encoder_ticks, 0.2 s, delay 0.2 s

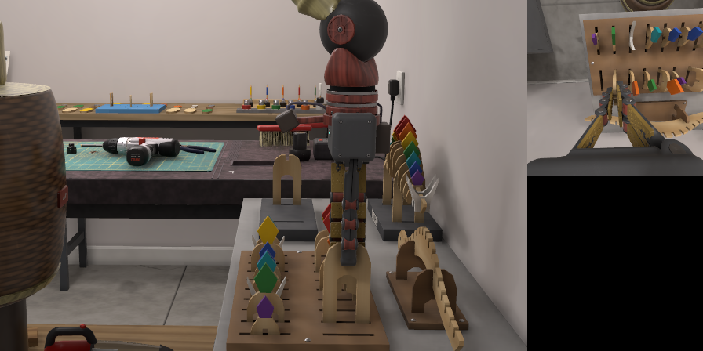R joints 30 48 24 65 0 44 -28, 651 -353 99, 0 0 -100, 3 100 0, 6. Torso joints 414. Camera 527 -1311 382, 2 98 -19, 100 -2 0
2387,2590,2318,2783,2050,2547,1729,6,414

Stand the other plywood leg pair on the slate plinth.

2387,2589,2318,2783,2050,2548,1729,0,414
